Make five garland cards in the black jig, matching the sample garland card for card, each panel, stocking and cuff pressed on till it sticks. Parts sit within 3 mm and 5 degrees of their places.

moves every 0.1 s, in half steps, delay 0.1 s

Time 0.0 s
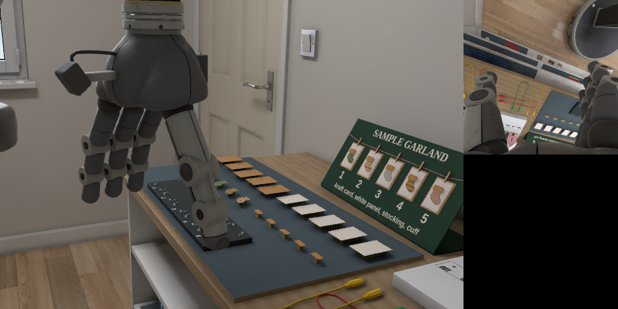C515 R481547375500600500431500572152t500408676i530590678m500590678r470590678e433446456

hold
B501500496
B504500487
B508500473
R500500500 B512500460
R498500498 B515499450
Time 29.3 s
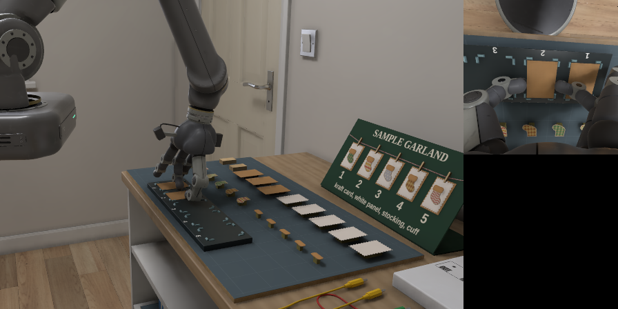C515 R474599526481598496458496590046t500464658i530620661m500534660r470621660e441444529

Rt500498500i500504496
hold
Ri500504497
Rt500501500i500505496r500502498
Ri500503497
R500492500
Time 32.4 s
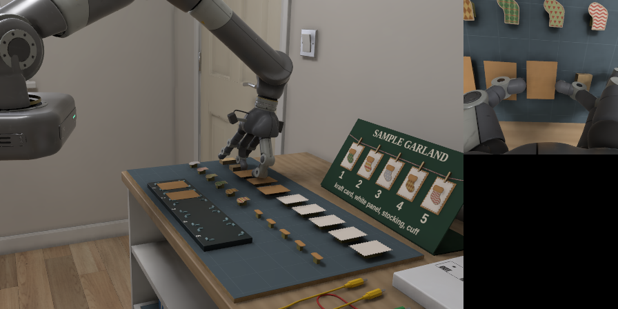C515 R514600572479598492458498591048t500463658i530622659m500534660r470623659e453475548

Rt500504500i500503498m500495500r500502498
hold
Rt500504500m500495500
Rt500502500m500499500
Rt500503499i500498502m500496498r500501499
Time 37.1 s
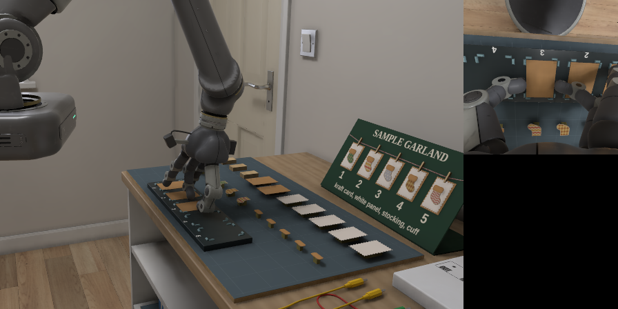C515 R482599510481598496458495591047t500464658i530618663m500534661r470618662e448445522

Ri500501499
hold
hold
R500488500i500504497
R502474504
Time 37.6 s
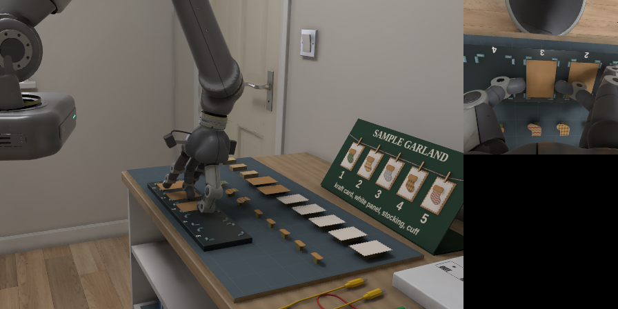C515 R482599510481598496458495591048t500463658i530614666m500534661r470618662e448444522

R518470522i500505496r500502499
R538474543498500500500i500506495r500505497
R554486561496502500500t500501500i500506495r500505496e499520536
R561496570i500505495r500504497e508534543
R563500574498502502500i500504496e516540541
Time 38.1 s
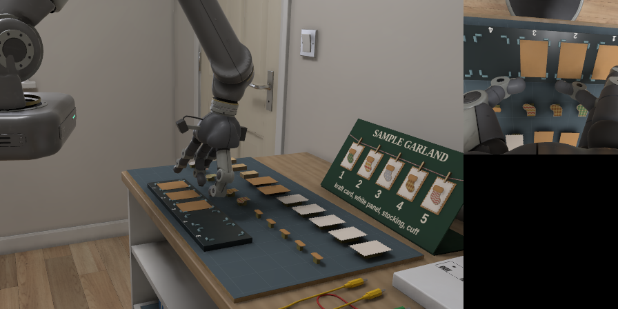C515 R491592520481598495459497591048t500463658i530621660m500534661r470622659e446447528

R563500574i500504497r500502498e519542534
R563500572e519542530
R561500572500502500500
R563500572498502500500r500504496
R563502572r500505496
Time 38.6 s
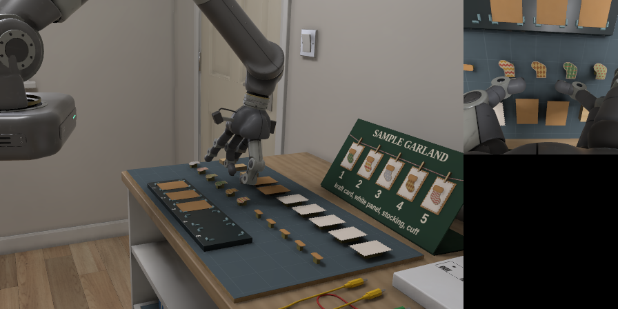C515 R507592539479598494460497592048t500463658i530624658m500534661r470621660e450457536

R559506569500502500500
R552512561
R534522539r500501499
R513526515
R502516500
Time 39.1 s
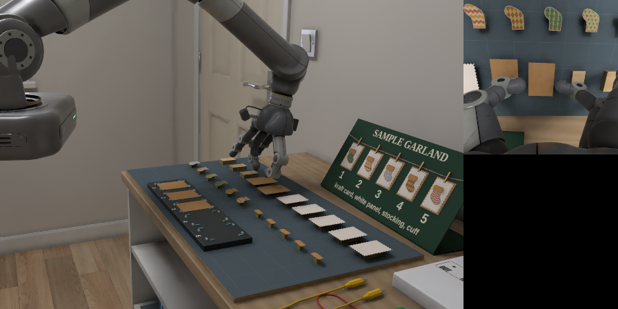C515 R522596556478597492461499592048t500463658i530625657m500534661r470625656e458473541

R500504498
hold
hold
R500504500
R500510502e501510508
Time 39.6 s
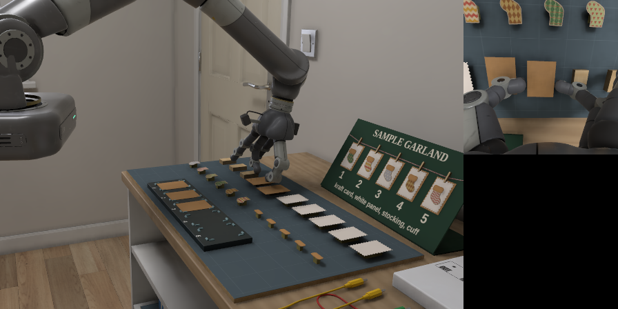C515 R522597556479597493461498592048t500463658i530625657m500534661r470625656e459473541

R502512500
R500508500
hold
hold
hold
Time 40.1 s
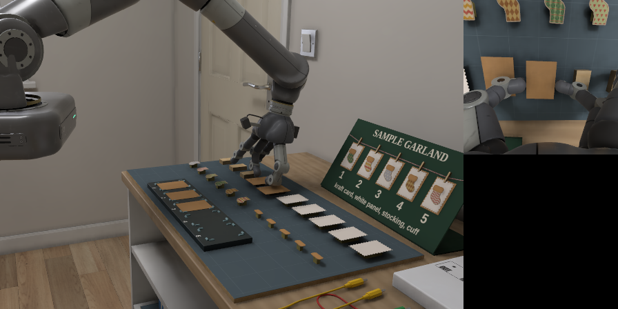C515 R522599556479597493461498592048t500463658i530625657m500534661r470625656e459474542

Rt500504500m500496500
hold
hold
Rt500505500m500496500
Rt500503499i500498502m500497498r500498502
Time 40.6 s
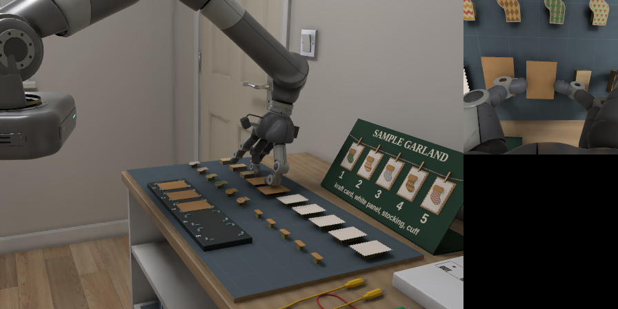C515 R522599556479597493461498592042t500467659i530625657m500532661r470625656e459474542

Ri500493506m500496498r500495504
Rr500494505
Ri500492506r500494505
Ri500493505r500493506
Ri500493505r500493505
Rr500496503
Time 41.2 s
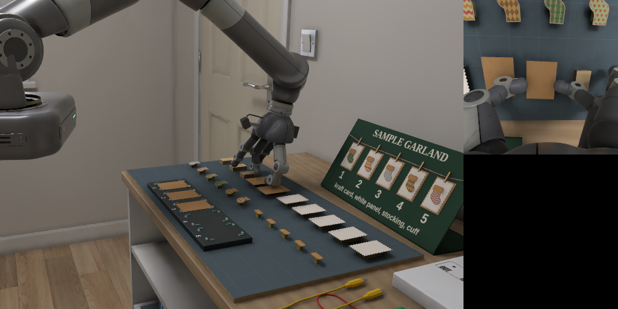C515 R522599556479597493461498592042t500467659i530615665m500532661r470617664e459474542

R500498500r500500499
R500486500m500496499r500499501
R500474496i500501499m500497499r500499500
R490468479i500502498r500499500
R478470458t500502499i500503498r500501499
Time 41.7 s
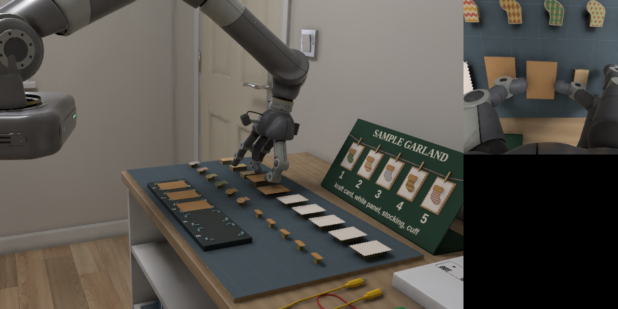C515 R522597556479598493461498592042t500467658i530611667m500532661r470613666e458472541

R466482435i500503498r500503498
R458494418500500500500i500503498r500503498e482452476
R455498412502498500500r500502499e483454473
R455498412i500502499r500502499
R455498412i500502499
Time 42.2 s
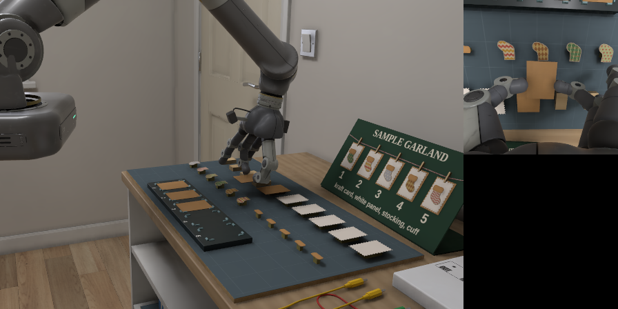C515 R512593538480598494460497592042t500467658i530615664m500532661r470616664e453459535

R455500412500500500500
R455498412e491466467
R455498412500500500500r500500499e491470467
R456498414e494472462
R456500414500498500500e498474460
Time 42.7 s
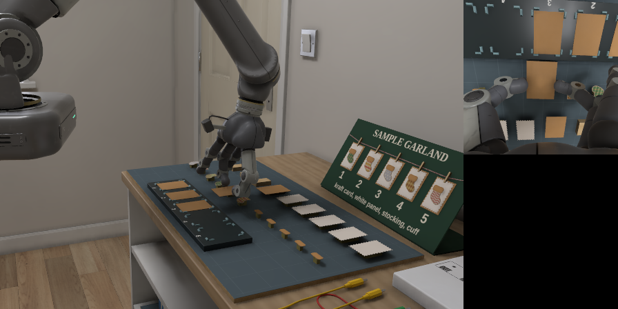C515 R500592513480598495460497592042t500467658i530617663m500532661r470617664e451448524

R458504418e502478462
R461510425500500500500e507486465
R475520452e512502481
R492524481500500500500e516512494
R500516498
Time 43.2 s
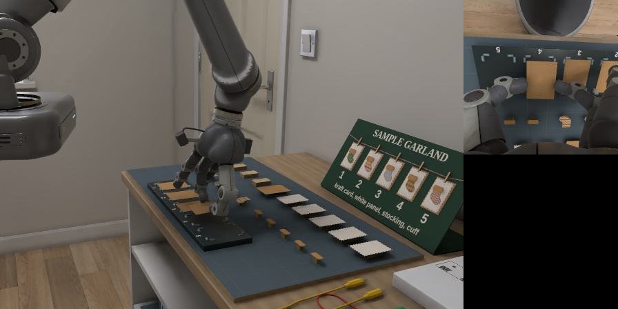C515 R489595493481598496459496591042t500467658i530617663m500532661r470617663e453444514

R500506500
hold
hold
R500504500
R502510500
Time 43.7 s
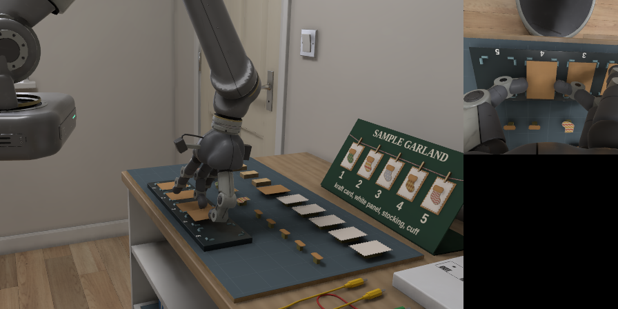C515 R489597492481598496459496591042t500467658i530617663m500532661r470617663e454445514

R502510500
R502508500
hold
hold
hold
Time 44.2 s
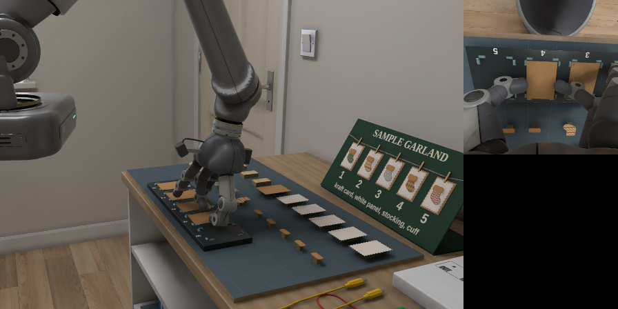C515 R490599492481598496459496591042t500467658i530617663m500532661r470617662e456447514

Rt500501500m500499500
Rt500501500m500499500
Rt500498500m500502500
Rt500497500m500503500
hold
hold
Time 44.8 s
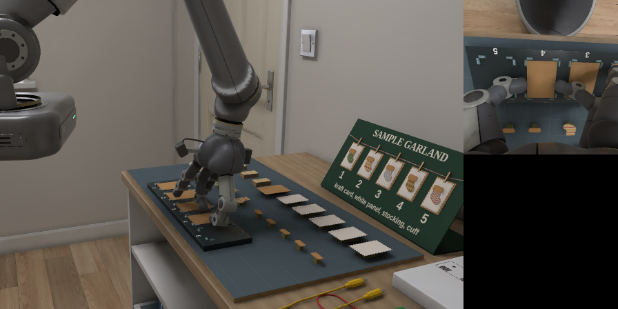C515 R490599492481598496459496591046t500465658i530617663m500534661r470617662e456447514

hold
Rt500499500
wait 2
R500488500
R502474504
R518470522t500499500i500502498r500502498
R536474543498498500500i500505496m500499500r500505497
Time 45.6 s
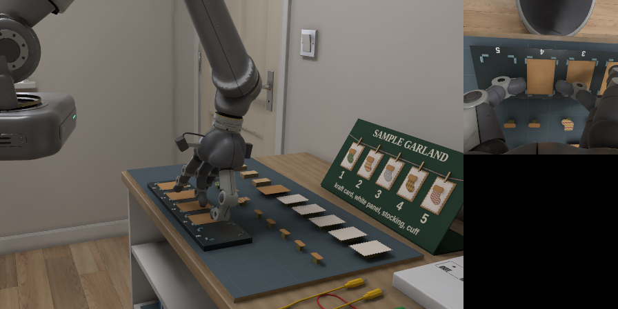C515 R490595493481598496459496591048t500464658i530617663m500535661r470617662e454445514

R550486561t500500499i500506495m500499499
R557496573498500502500i500505496r500504497e508530543
R559500575r500502498e513538547
R561500574498500500500i500502498
R561500574r500504496
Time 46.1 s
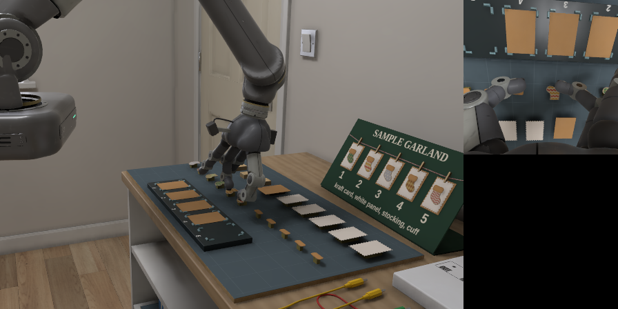C515 R507592514480598494459497591047t500464658i530624658m500534660r470621660e454452525

R561500574500500500500
R561500574498500502500i500503497
R561502574r500503497
R557506571e521552526
R550512561
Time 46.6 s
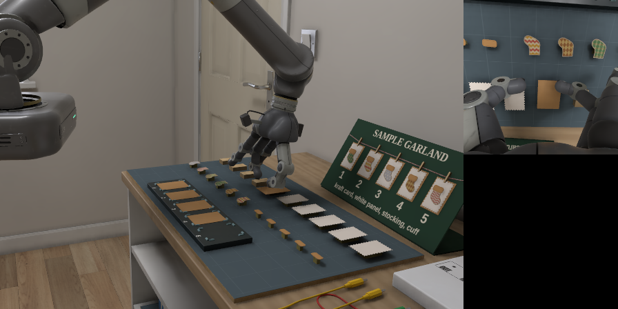C515 R524593534479597492459498591047t500464657i530622659m500534660r470621660e460466533

R532520537
R513526515r500503497
R502516502
hold
R500500498r500503497
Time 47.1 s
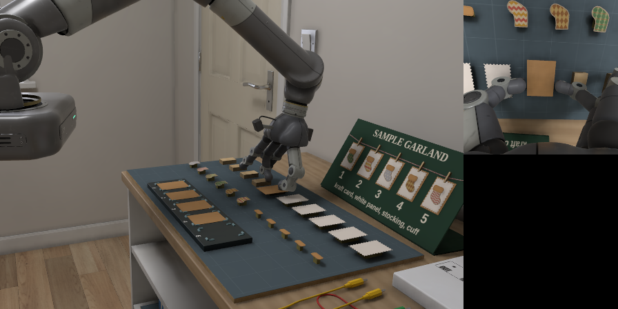C515 R528597540479597492459498591047t500464657i530622659m500534660r470620661e463472535

R500500498500500500500
R500500500r500503497
Rr500506495
R500502500
R500506500r500505496
R500510500r500503497
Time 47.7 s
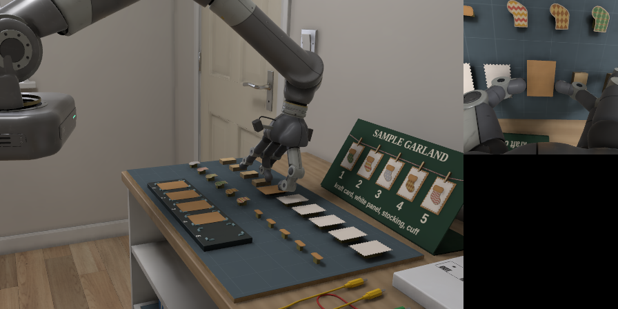C515 R528598540479597492459498591047t500464657i530622659m500534660r470623659e463472535

R500510498
R500508498
hold
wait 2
Rt500504500i500502498m500495500
hold
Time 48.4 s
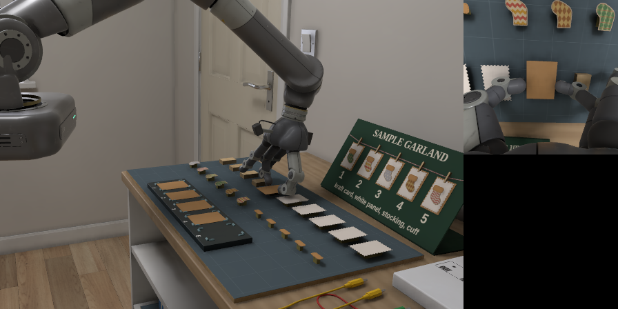C515 R528600540479597492459498591047t500464657i530622659m500534660r470624657e464473535

Rm500495500
Rm500499500
Rt500503500i500501499m500497499r500496503
Ri500499501r500493506
Ri500498502r500492506
Rt500503499i500498502r500493505
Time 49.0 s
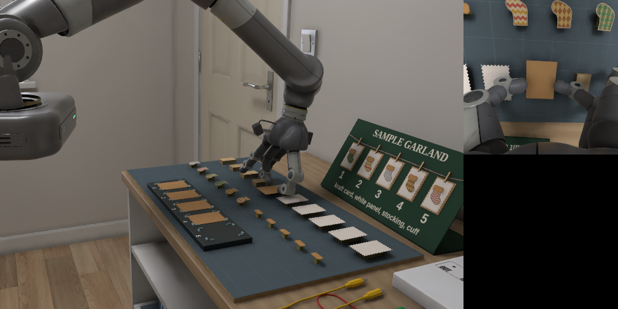C515 R528599539479597492459498591042t500466658i530620661m500532660r470621660e464473535

Ri500498502r500493505
hold
hold
R500488500
R498474498t500502499m500497499
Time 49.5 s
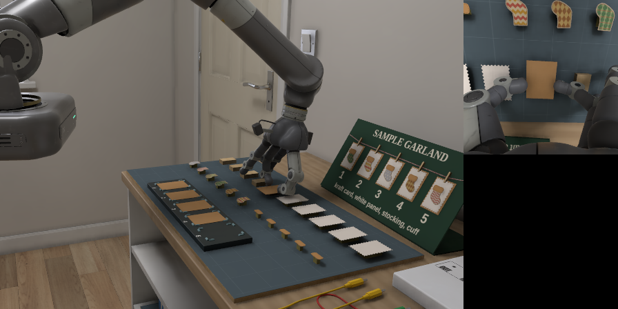C515 R528599539479597492459498591042t500466658i530617663m500532660r470612666e464473535

R490468479i500501499m500498499r500501499
R480470456r500502499
R470480435500502500500r500503498e484456481
R462494419i500499500r500503498e486458477
R457500412502500500500e489460471
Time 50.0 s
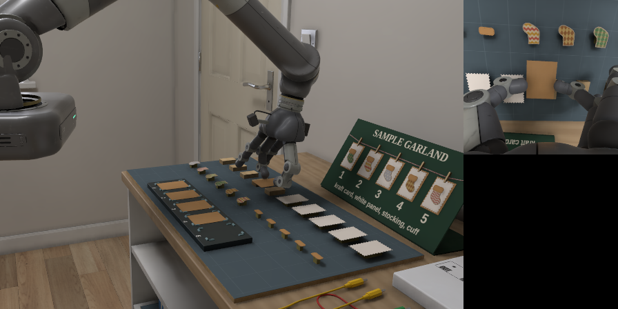C515 R524593531479598493459498591042t500466658i530618663m500532660r470614665e461464531

R457498412r500502499
R457498412500500500500r500502499
R457498412500500500500i500501500
R457498412
R457498412500500500500r500500499e494474462
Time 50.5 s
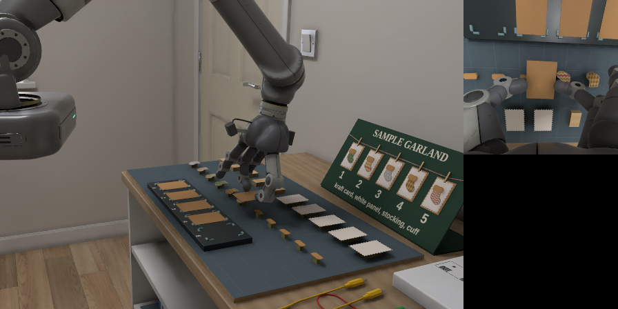C515 R512592506480598494459497591042t500466658i530617663m500532660r470617663e459453521

R457500412502500498500r500501499e496476462
R457500412i500501499r500501499
R460504415
R465510427
R477520454i500499500
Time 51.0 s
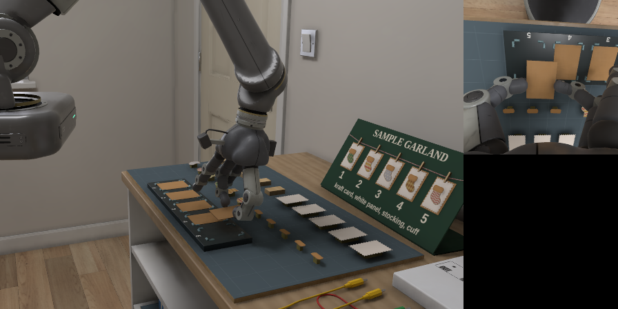C515 R499593479481598496459496591042t500466658i530618662m500532660r470618662e459446507

R490524481500500500500
R498516496
R500506500
hold
hold
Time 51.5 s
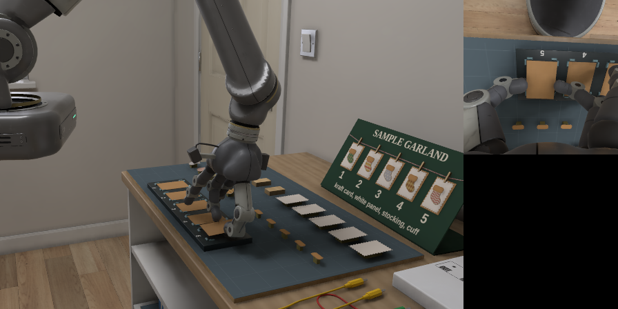C515 R497597475481598496459496591042t500466658i530617663m500532660r470618662e461448505

R500504502500498500500
R500510502
R502510500
R502508498
hold
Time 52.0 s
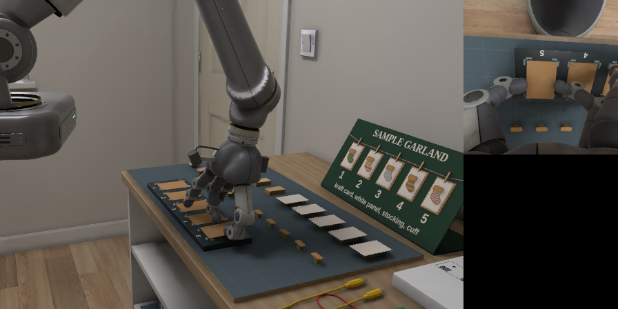C515 R497599475481598496458496591042t500466658i530617663m500532660r470618662e463449505

hold
hold
Rt500501500m500499500
Rt500501500m500499500r500501500
Rt500498500m500502500r500501500
Rt500497500m500503500r500499500
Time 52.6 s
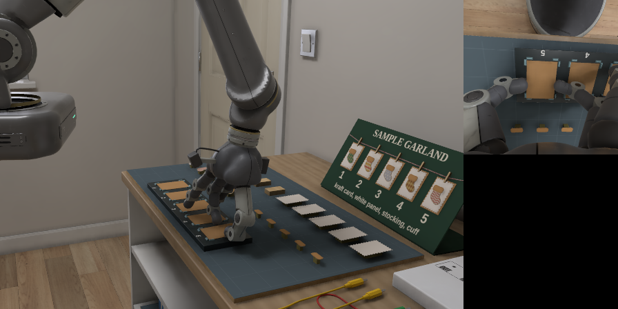C515 R497599475481598496458496591043t500466658i530617663m500532661r470620661e463449505

hold
Rr500495504
Rr500494504
R500502500t500499500r500503497
hold
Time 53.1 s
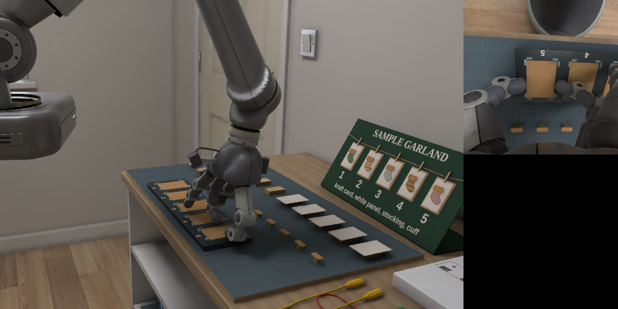C515 R497599475481598497458495591048t500464658i530617663m500535661r470614666e463449504

Rr500506494
Rr500506494
Rr500506494
Rr500506493
R500494502t500501500i500507494m500498499r500510492
R500480502t500506499i500503498m500490497r500505495e485490513
R509472513498498500500t500511497i500497503m500482493r500494504
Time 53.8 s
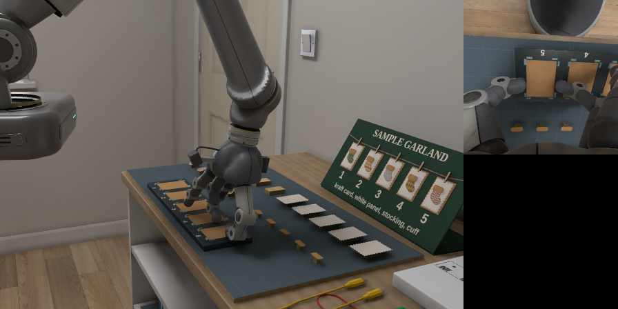C515 R498598475481598496458495591047t500463658i530620660m500534660r470623659e462449505

R527472534498500502500t500515494m500478490r500491508
R547480554496500504500t500501500i500504497m500502501r500506495
R559492569496500504500t500495503i500507494m500512506r500508493
R563498574496500504500i500507494r500506495
R565500574496500504500t500495502r500505495e517544547
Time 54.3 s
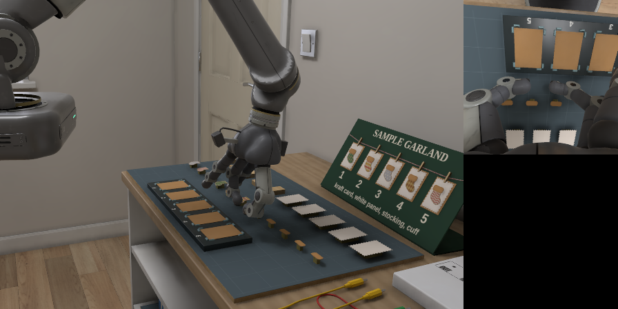C515 R510592491478597493458497591036t500469658i530623658m500528659r470620661e462452514

R563500574496500504500t500498500
R564502576496500504500
R564502576496498504500
R563500574496498504500
R563502572498500502500
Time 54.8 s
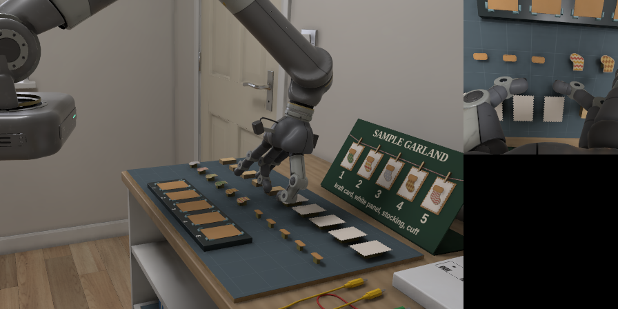C515 R526592510474596489458498591040t500467658i530624657m500531660r470625657e466464523

R559508569498500502500e526564520
R545516552498500502500e524562516
R523524526e517540506
R507522505e508518501
R502510500
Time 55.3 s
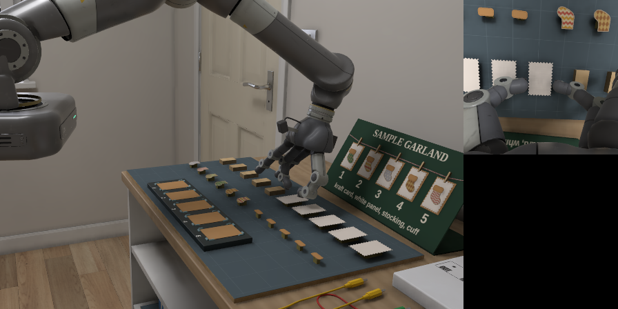C515 R538596523471595487458499591041t500467658i530624657m500531660r470625657e473479527

R500502500
hold
hold
R500506498
R500512500
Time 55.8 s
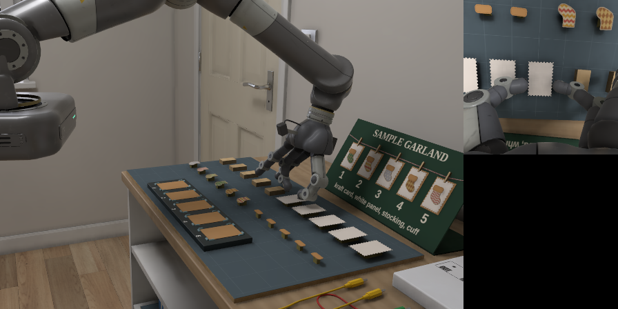C515 R538597523472595488458499591041t500467658i530624657m500531660r470625657e473480527

R500512500
R500506500
hold
R500500500
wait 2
Rt500506500m500495500
hold
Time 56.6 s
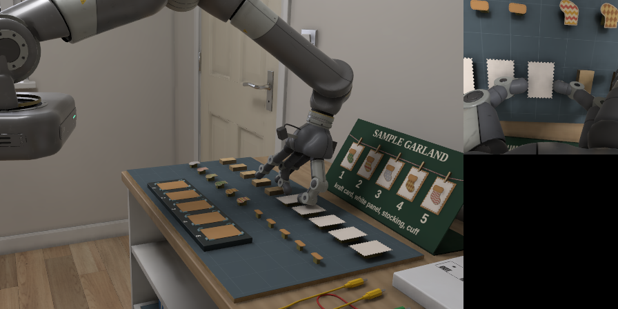C515 R538599523472595488458499591039t500468658i530624657m500530660r470625657e474481527

Rm500495500
Rt500502499i500498502m500497498r500498502
Ri500493505r500495504
Ri500493506r500494505
Ri500492506r500493505
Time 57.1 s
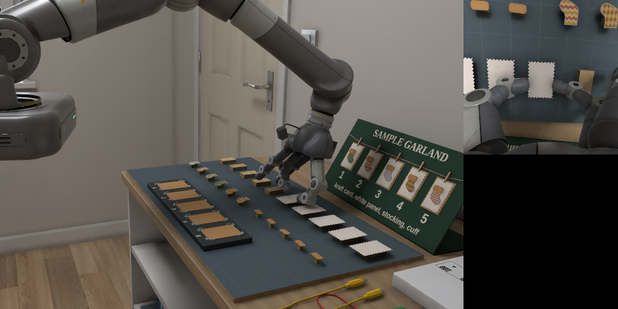C515 R538599523472595488458499591036t500469658i530620661m500529660r470622659e474481527

Ri500494505m500497499r500495504
Ri500494504r500495504
R500492500m500498499
R500480500i500499501r500496503
R486472503t500501499i500501499r500498501
